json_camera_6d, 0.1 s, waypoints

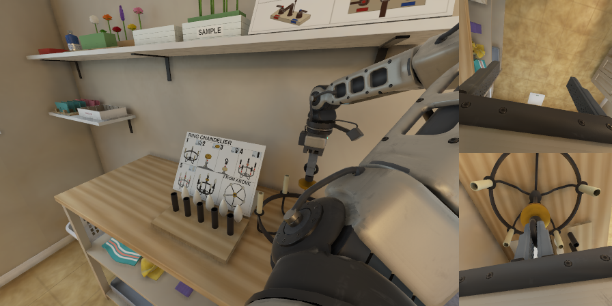R 242 52 544, 0 91 41, -52 35 -78, 7. L -347 47 39, 0 91 41, -47 36 -81, 110. Base. Head -62 24. Camera 1387, 0 -91 -41
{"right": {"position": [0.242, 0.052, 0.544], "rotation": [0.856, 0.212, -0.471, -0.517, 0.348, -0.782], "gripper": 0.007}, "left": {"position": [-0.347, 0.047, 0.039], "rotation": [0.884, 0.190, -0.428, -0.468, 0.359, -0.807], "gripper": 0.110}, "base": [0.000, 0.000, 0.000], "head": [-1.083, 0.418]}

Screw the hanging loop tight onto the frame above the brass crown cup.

{"right": {"position": [0.243, 0.053, 0.544], "rotation": [0.856, 0.208, -0.473, -0.517, 0.341, -0.785], "gripper": 0.036}, "left": {"position": [-0.347, 0.047, 0.039], "rotation": [0.884, 0.190, -0.428, -0.468, 0.359, -0.807], "gripper": 0.110}, "base": [0.000, 0.000, -0.001], "head": [-1.078, 0.420]}
